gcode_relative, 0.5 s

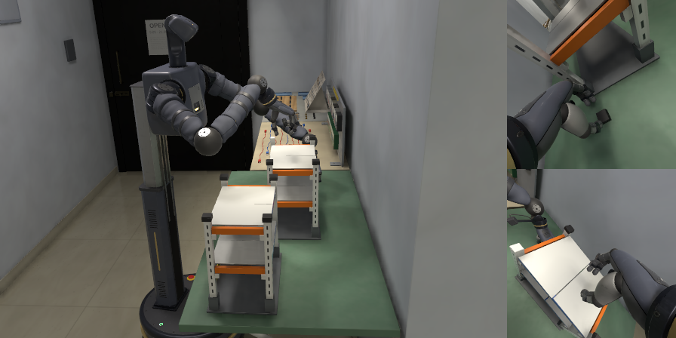R 512 -104 394, -1 1 -100, 87 50 0, 40, tips 15 19 124, 23 74 125, 6 75 125, -10 40 66, -21 39 60. L 577 157 45, 0 0 -100, -26 97 -1, 41, tips 15 -19 124, 24 -75 125, 6 -74 125, -10 -40 66, -22 -40 59. Base. Camera 843 -1792 903, -24 90 -36, 97 25 -4

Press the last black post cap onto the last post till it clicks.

T1 G91 G1 X0.0 Y0.0 Z0.0 A0.0 B0.0 C0.0 S39.6
T2 G91 G1 X-4.3 Y4.2 Z-2.8 A0.0 B0.0 C-0.5 S40.5
